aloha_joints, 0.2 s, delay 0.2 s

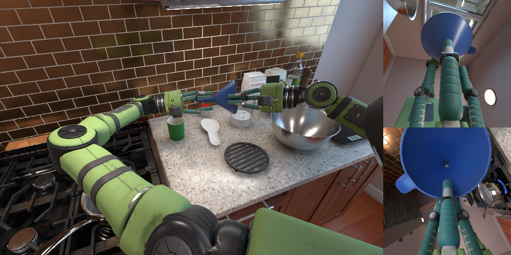R joints 87 4 -71 75 -67 35 -133, 499 259 290, 4 97 -22, 21 -23 -95, 8. L joints -46 99 36 82 16 67 -151, 509 343 268, 44 -90 6, 57 33 76, 46. Torso joints 724. Camera -31 149 552, 74 36 -57, 41 -91 -3
[-0.808, 1.737, 0.633, 1.432, 0.272, 1.169, -2.633, 0.45, 1.522, 0.062, -1.243, 1.316, -1.163, 0.606, -2.323, 0.08, 0.724]

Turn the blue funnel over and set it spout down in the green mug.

[-0.683, 1.650, 0.633, 1.362, 0.073, 1.273, -2.469, 0.45, 1.560, 0.077, -1.251, 1.310, -1.174, 0.681, -2.376, 0.00, 0.724]
